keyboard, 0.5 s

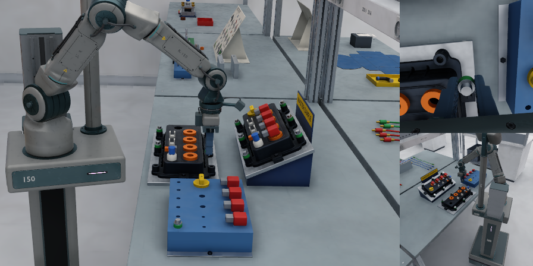R 48 659 1584, 0 100 0, 3 0 -100, 20. Base. Camera 780, 1 36 93, 100 -3 0

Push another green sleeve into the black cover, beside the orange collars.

> d11 f26 w41 x11
